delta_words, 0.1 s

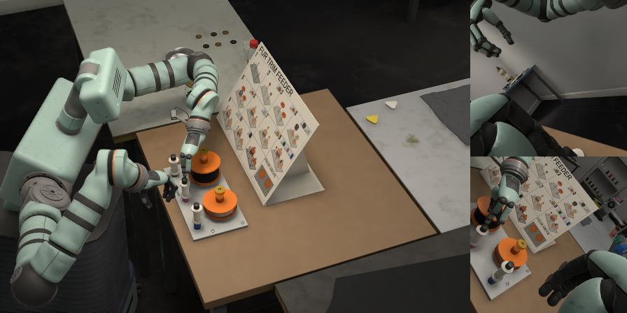R -179 1198 1138, 2 100 2, 81 -3 58, 32, tips 13 17 105, 18 61 105, 3 61 105. L -131 1325 1354, -11 95 -29, 13 31 94, 0, tips 18 -37 68, 15 -39 104, 5 -37 62. Base. Camera 1428, 0 68 73, 100 0 0

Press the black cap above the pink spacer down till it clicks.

R right 0 open 1t500499500i500501500 L left 1 down 4t500500500i500499501m500500500 B500500500
